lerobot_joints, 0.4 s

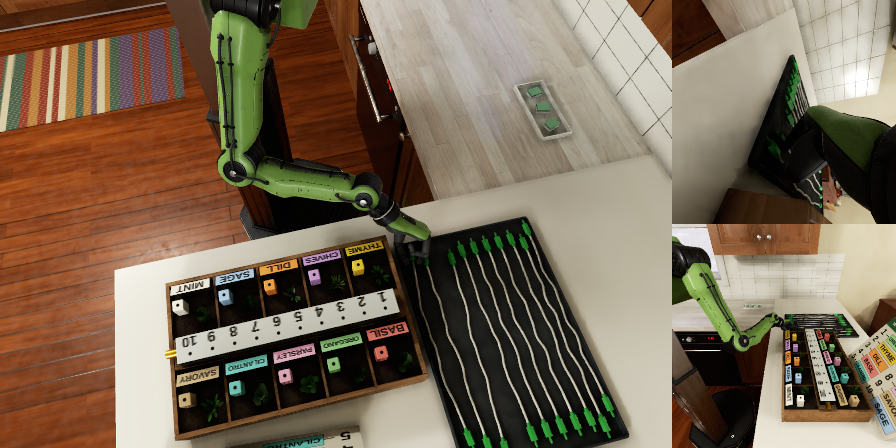R joints -8 28 101 -45 -15, 480 -384 936, 22 -57 -79, 95 32 4, 7, tips 15 32 124, 15 63 125, 6 44 74, -10 40 66. Torso joints 875. Base. Camera 428 -792 1934, -14 41 -90, 96 28 -2
{"j1.pos": -8.3, "j2.pos": 27.9, "j3.pos": 100.6, "j4.pos": -44.7, "j5.pos": -14.6, "grip.pos": 7, "thumb_x.pos": 14.8, "thumb_y.pos": 31.6, "thumb_z.pos": 124.2, "index_x.pos": 15.4, "index_y.pos": 62.9, "index_z.pos": 125.2, "middle_x.pos": 6.4, "middle_y.pos": 43.7, "middle_z.pos": 74.0, "ring_x.pos": -9.9, "ring_y.pos": 40.2, "ring_z.pos": 65.9, "t1.pos": 874.8, "forward.pos": 0.0, "left.pos": 0.0, "turn_left.pos": 0.0}

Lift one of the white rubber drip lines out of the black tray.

{"j1.pos": -8.1, "j2.pos": 27.6, "j3.pos": 99.7, "j4.pos": -43.8, "j5.pos": -15.0, "grip.pos": 7, "thumb_x.pos": 15.6, "thumb_y.pos": 31.6, "thumb_z.pos": 124.2, "index_x.pos": 15.3, "index_y.pos": 62.8, "index_z.pos": 126.2, "middle_x.pos": 6.4, "middle_y.pos": 43.6, "middle_z.pos": 74.0, "ring_x.pos": -9.9, "ring_y.pos": 40.2, "ring_z.pos": 66.0, "t1.pos": 874.8, "forward.pos": 0.0, "left.pos": 0.0, "turn_left.pos": 0.0}
